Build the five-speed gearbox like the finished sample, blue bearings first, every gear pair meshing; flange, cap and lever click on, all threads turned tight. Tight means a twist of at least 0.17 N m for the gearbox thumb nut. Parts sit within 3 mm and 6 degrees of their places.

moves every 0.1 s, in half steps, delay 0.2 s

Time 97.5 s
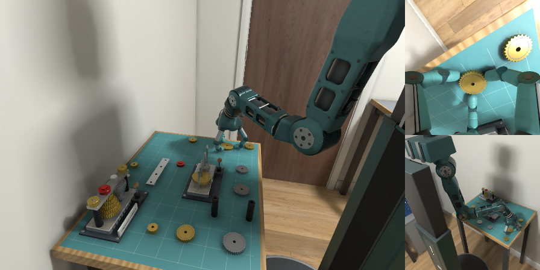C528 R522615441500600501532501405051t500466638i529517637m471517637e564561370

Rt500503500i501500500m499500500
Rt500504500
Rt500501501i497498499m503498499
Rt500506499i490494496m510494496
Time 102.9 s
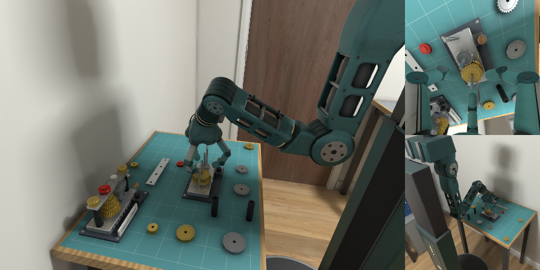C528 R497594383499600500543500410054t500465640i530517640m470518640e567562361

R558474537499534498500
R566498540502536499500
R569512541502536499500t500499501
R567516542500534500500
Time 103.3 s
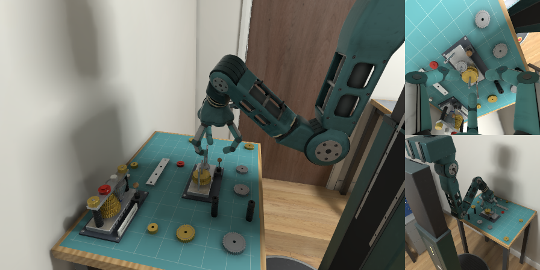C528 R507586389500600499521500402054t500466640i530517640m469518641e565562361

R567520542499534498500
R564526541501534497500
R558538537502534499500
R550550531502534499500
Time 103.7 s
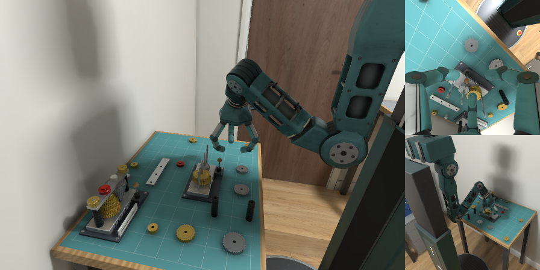C528 R521589398500600499495499400054t500465641i530517640m469518641e574562359

R535564522502534499500
R520570511502532499500
R508564503500520500500
R501550502500508500500
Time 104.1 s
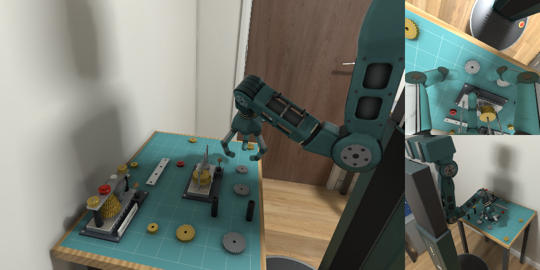C528 R531601403500600500470500405054t500465641i530517640m469518641e580561355

R500528500
hold
hold
hold
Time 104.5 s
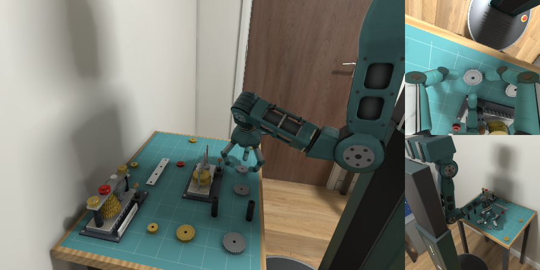C528 R531610404500600500464500407054t500465641i530517640m469518641e581561354

R500510500
R499522498
R499522498
R500518500
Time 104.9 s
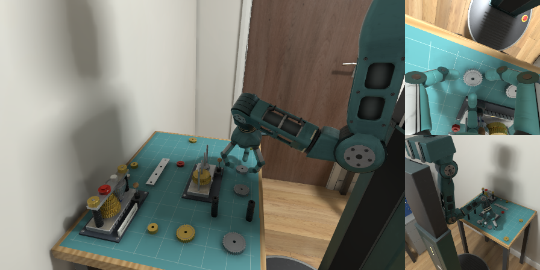C528 R531611404500600500464500407054t500465641i530517640m469518641e581561354

R500512500
R500508500
R500504500
hold
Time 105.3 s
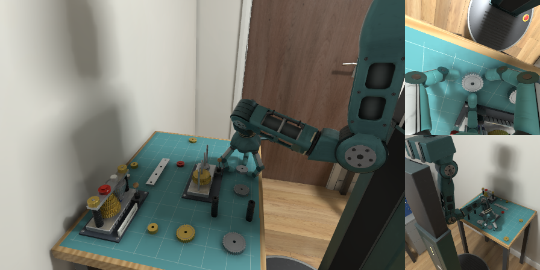C528 R531615404500600500464500407054t500465640i530517640m469518641e582561354

hold
R500506500t500505496i496498496m504498496
R500510500
Ri496498497m504498497
R500506500i497498499m504498499
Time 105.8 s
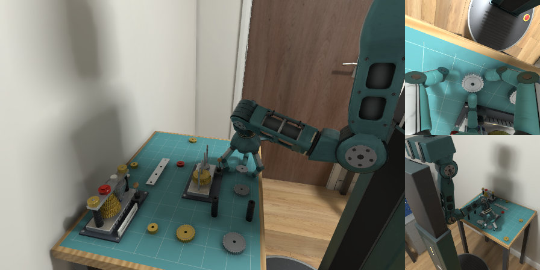C528 R531615404500600500464500407050t500467638i529516638m471517639e582561354

Ri495497500m505497500
Rt500501500
Rt500502500i496498500m504498500
Rt500503500i496498500m504498500
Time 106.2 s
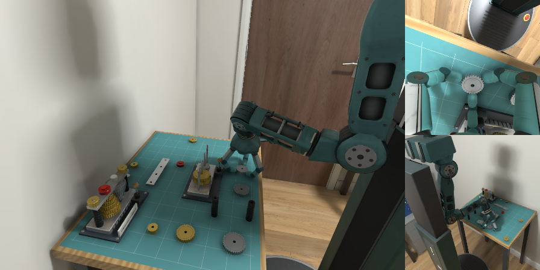C528 R531616404500600500464500407041t500470636i524514636m476514636e582561354

Rt500505500i501500500m500500501
hold
Rt500501500i498499499m502499499
Rt500503498i492495496m508496496
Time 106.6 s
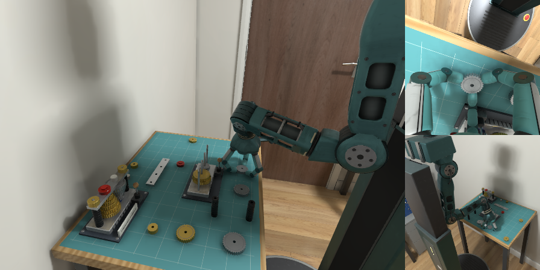C528 R531616404500600500464500407037t500473636i523513636m477513636e582561354

Rt500506496i487493493m512493493
Rt500508496i487493493m513493493
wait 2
R500478500m511494494
R500452500
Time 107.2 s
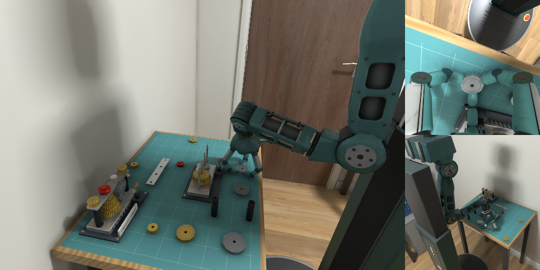C528 R531616404500600500464500407034t500474636i522512635m479512635e582561354

R498428501500496500500
R493418499500490500500
R475428491500480500500
R455446486500470500500
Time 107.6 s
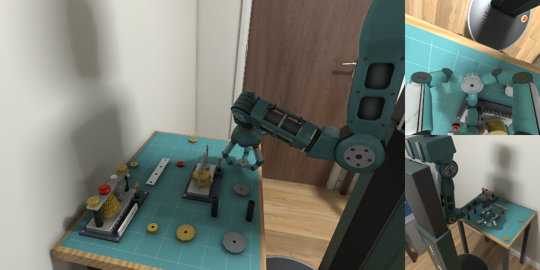C528 R531607404500600500465500406034t500474636i522512636m479512636e581561354

R440460481499464498500
R435466479499464498500
R433468478500464500500
R433470478498464501500
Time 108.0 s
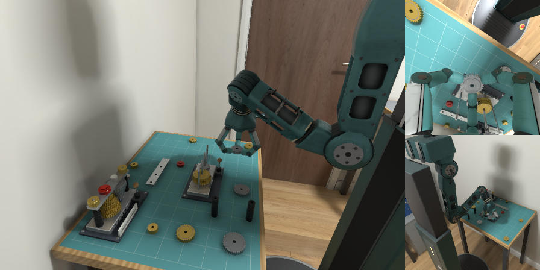C528 R523595401500600500484500401034t500474636i522512636m479512636e576562358

R432480476498464501500
R433490478500466500500
R442504481501470502500
R457512485499476503500
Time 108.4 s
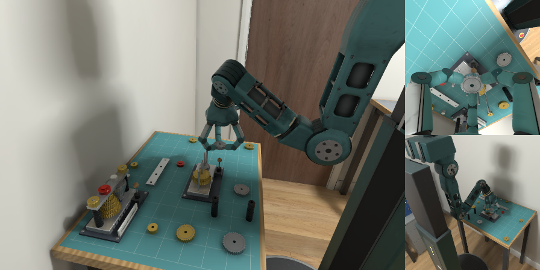C528 R508589396501600500511500401034t500474636i522512636m479512636e566562362

R477510492
R493504499500496500500
R500500500
hold
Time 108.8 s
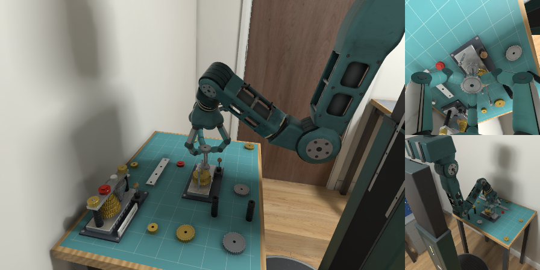C528 R499590393500600500528500404034t500474636i522512636m479512636e561561362

hold
R502500499
R502502499
R502504499
R502506499
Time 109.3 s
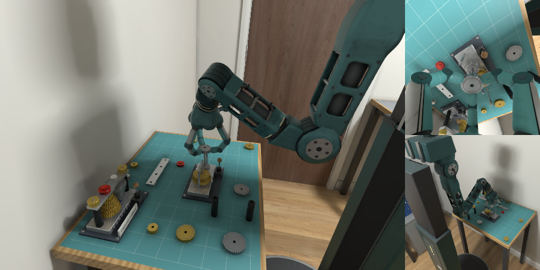C528 R499590393501600500528500404034t500474636i522512636m479512636e561561362

R500508500
R500510500
R500512500
R500514500
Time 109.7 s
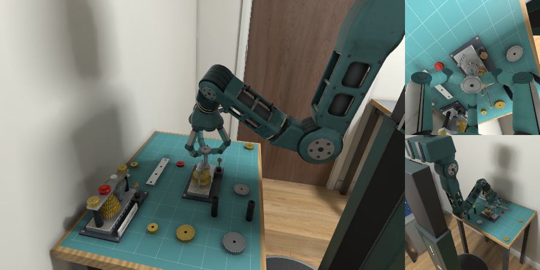C528 R499592393500600500528500404034t500474636i522512636m479512636e562562362

R500526500
R500540500
R500546500
R500540500
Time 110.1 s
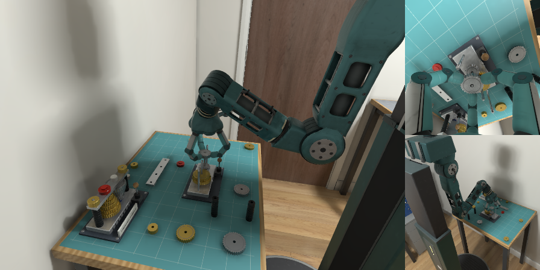C528 R499596393501600500528500404034t500474636i522512636m479512636e564562362

R500524500
hold
hold
hold
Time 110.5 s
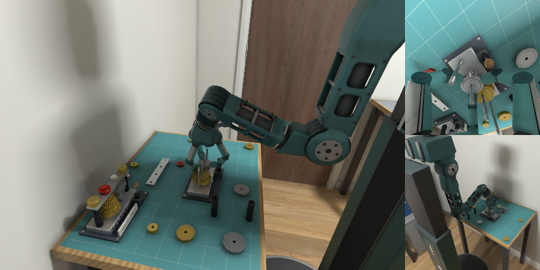C528 R499604393501600500528500404034t500474636i522512636m479512636e566562361

R500496500t500504497i494497497m506497497
R500494500t500499500i499500500m501500500
R500492500i501500500m499500500
R500490500t500498500i501501500m499501500
R499474498t500498500i502501500m498501500
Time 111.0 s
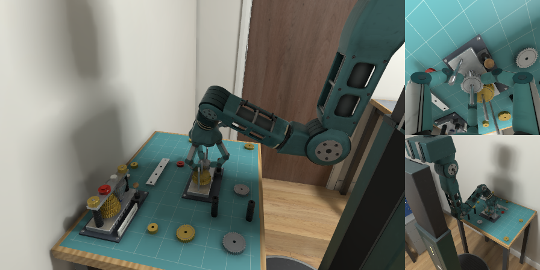C528 R499603393500600500528500404035t500473636i522513636m478512636e566562361

R498456494t500497499i502501499m498501499
R495440478500498500500t500494504i507504504m493504504
R493432456
R486448430
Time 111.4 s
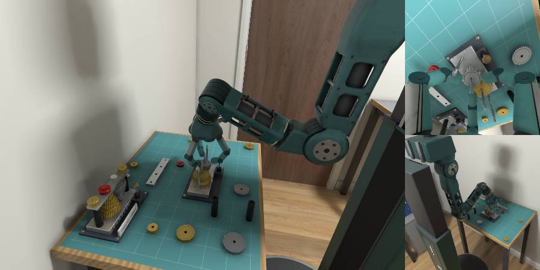C528 R499598392500600500528500404040t500470636i524514636m476514636e564562362

R481472413
R480494404497498499500
R480510404
R481526406498498501500
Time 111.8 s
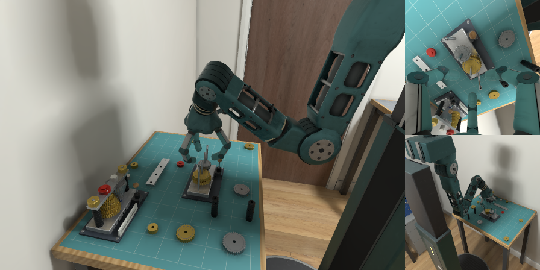C528 R496587379500600501529501404053t500465640i530517640m470517640e559561361

R481536411
R483548416500498500500
R484556420
R485558422498498501500
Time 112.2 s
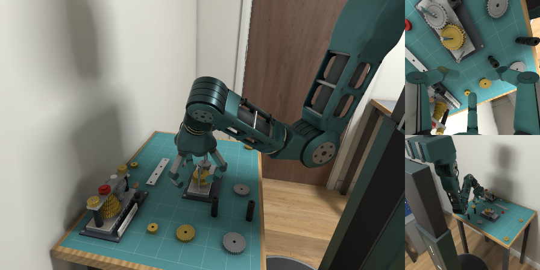C528 R492592359500600500530500405053t500465640i530517640m470517640e556561357

R486556430
R489550453
R495542478498498501500
R500526494
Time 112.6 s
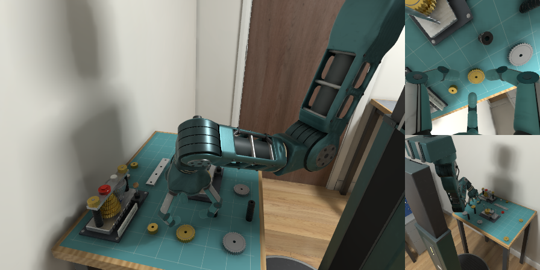C528 R489604342500600501531501405053t500465640i530517640m470517640e553560352

hold
hold
hold
R500510500
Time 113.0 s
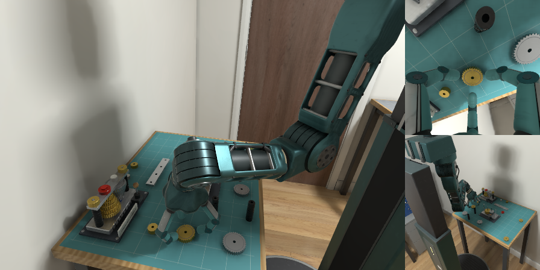C528 R488610339499600500532500405053t500465640i530517640m470517640e553560352

R500520500499500498500
R500522500
R498518501
R498514501
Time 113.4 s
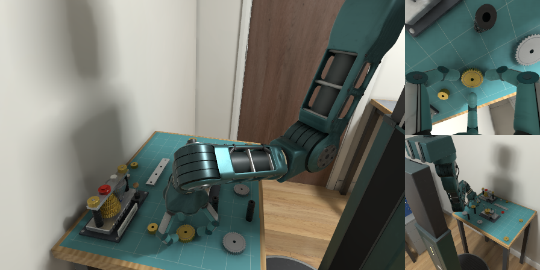C528 R488612339500600500532500405053t500465640i530517640m470517640e553560352

R500510500
hold
Rm499501501
hold
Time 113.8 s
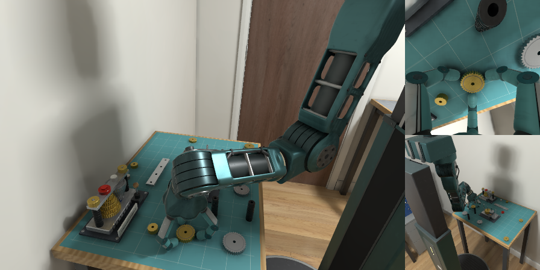C528 R488615339500600500532500405053t500465640i530517640m470517640e553560352

hold
R500506500t500505497i496498497m504498497
R500510500
Ri496498497
R501508502i497498499m503498499
Ri495497500m505497500
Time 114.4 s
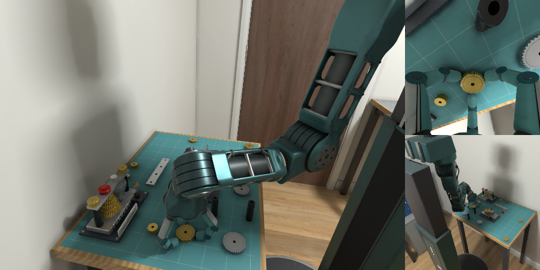C528 R488616339500600500532500405047t500469637i528516638m472516638e553560352

hold
Rt500501500i501500500m504497500
Rt500506500m500500499
Rt500505498i494496497m506497497
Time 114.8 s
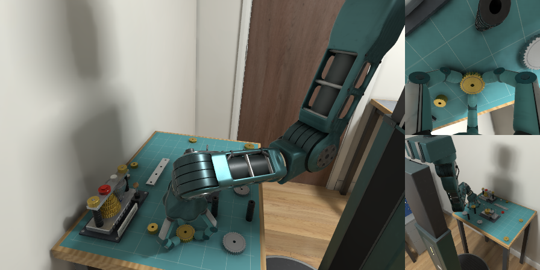C528 R488616339500600500532500405041t500470637i525514637m476514637e553560352

Rt500509496i487492494m511493494
R502504499t500511494i482490490m517490490
Rm516491490
hold
hold
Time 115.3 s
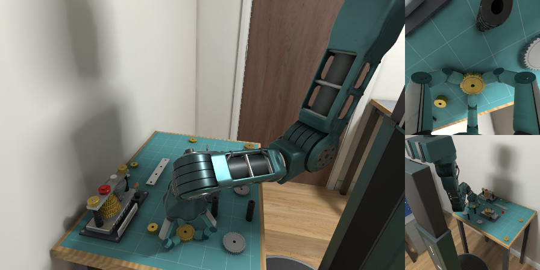C528 R488616339500600500532500405038t500473636i524514636m477513636e553560352

R503476501500498500500
R503448507500496500500
R505424528500492500500
R511412552500490500500
R516414569500488500500
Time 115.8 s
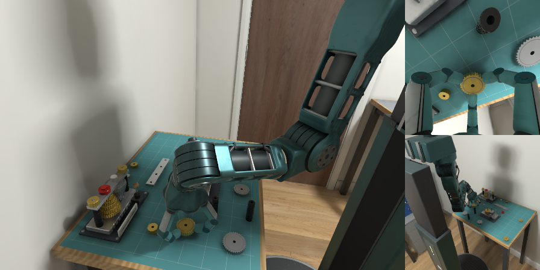C528 R488609340500600500534500406038t500473636i524514636m477513636e553560352

R518424581502488499500
R518440590502488499500
R519454598500488500500
R521478604500488500500
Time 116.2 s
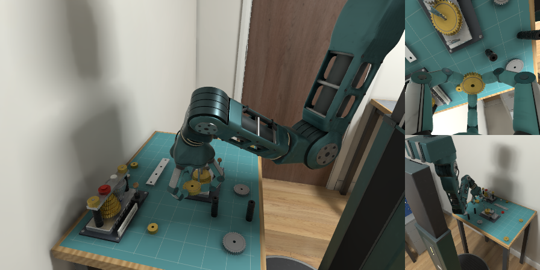C528 R491593353500600500541500409038t500473636i524514636m477513636e557561356

R521496604502488499500
R517508584502490499500i484492491m516492491
R513512557502494499500i484492491m516492491
R504508526i484492491m516492491
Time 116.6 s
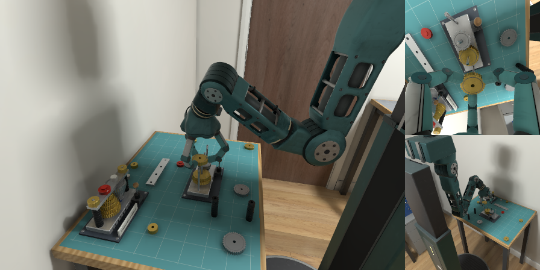C528 R496588378500600499550499413038t500473636i524514636m477513636e562562360

R500504506i483492491m516492491
R499500498i483492491m516492491
Ri483492491m516492491
R500500500i483492490m517492490
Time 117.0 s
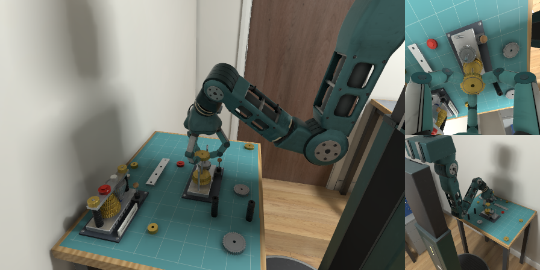C528 R497590383500600500551500414038t500473636i524514636m477513636e564562361

R500508500i483492490m517493490
R500514500i483492490m517493490
R500514500i483492490m517493490
R500512500i483492490m517493490
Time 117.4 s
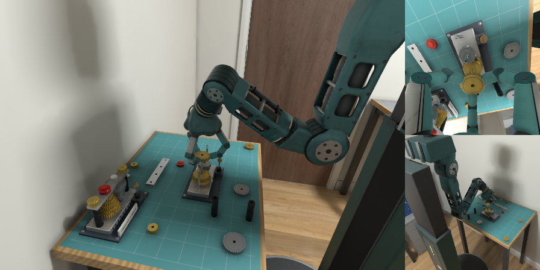C528 R497591383500600500551500414038t500473636i524514636m477513636e564562361

R500512500i483492490m517493490
R500514500i483492490m517493490
R500526500i483492490m517493490
R500540500i483492490m517493490
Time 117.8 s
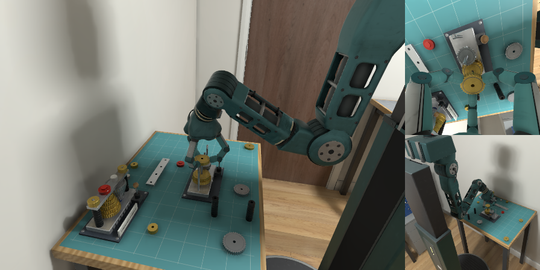C528 R497594383500600500551500414038t500473636i524514636m477513636e566562361

R500544500i483492490m517493490
R502540499i483493490m517493490
R500524500i483493490m517493490
R500508500i483493490m517493490
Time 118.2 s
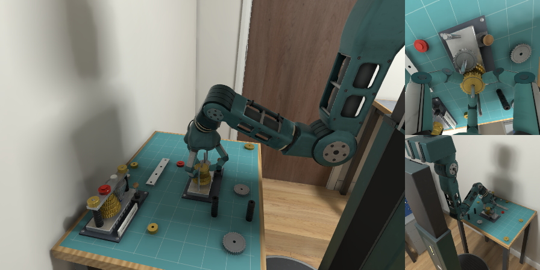C528 R497602383501600500551500414038t500473636i524514636m477513636e568562361

Ri483493490m517493490
Ri483493490m517493490
Rt500508495i487494493m513495493
R500498500t500503499i495498498m505498498
R500496500t500499500i500500501m500500501
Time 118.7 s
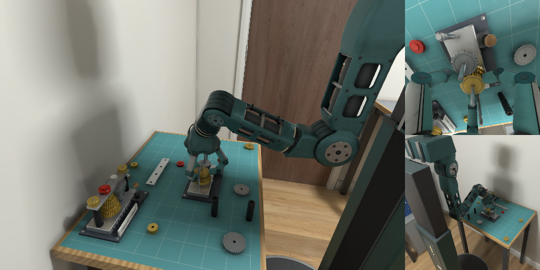C528 R497604383500600500551500414038t500473636i524514636m477513636e569562360

Rt500498500i501501500m499501500
R500492500t500498500m499501500
R500474500t500498500i502501499m498501499
R500454500t500497500i502501500m498501499
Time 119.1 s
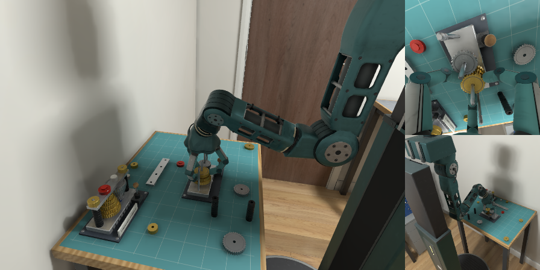C528 R497603383500600500551500414042t500471636i526515637m475514637e569562360

R502430504500502500500i502501500m497502500
R509418511500504500500
R530442537499510498500
R550476564499514498500
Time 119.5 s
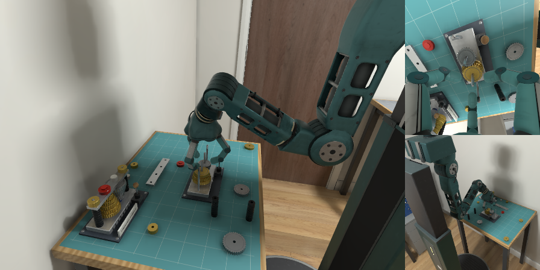C528 R497592383500600500550500414047t500468636i527516636m473516636e566562361

R562502578500516500500
R566514581500518500500
R564524577502518499500
R560530577502516499500
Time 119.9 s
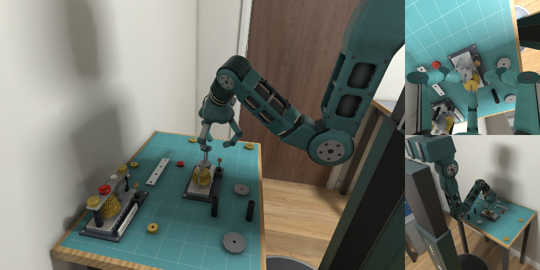C528 R506587394500600499543499410048t500468636i527516636m472516637e568562361

R559534575502516499500
R559534575502516499500
R562534576502516499500
R562534576502518499500
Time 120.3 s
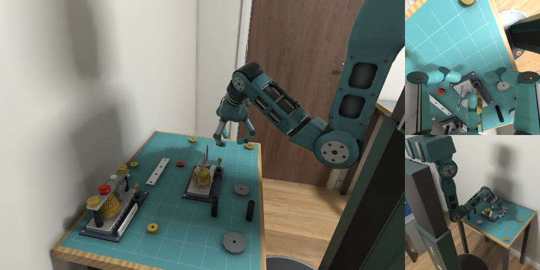C528 R521594413500600499530499404048t500468636i527516636m472516637e573562358

R560534577502518499500
R557534576502516499500
R559534575502516499500
R555534570502516499500
